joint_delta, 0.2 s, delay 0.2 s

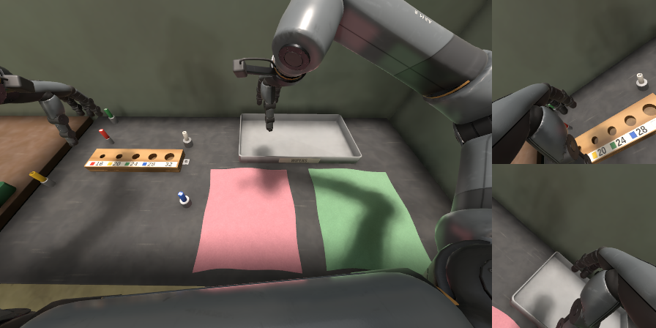R joints 73 65 -42 116 -112 95 -118, 497 -88 1012, 0 0 -100, 100 0 0, 92, tips 17 -8 123, 28 100 125, 6 101 125, -17 100 121. L joints 11 64 19 130 64 -98 30, 491 373 1004, 0 0 -100, -100 0 0, 91, tips 17 8 123, 28 -100 125, 6 -101 125, -17 -100 121. Torso joints 536. Base. Camera 124 -6 1283, 60 -5 -80, -8 -100 0

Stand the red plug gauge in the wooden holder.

R500500500500500500500464t500520500i498480500m500481500r502481500 L501494472445471551459464t500480500i498520500m500519500r502519500 B500500500
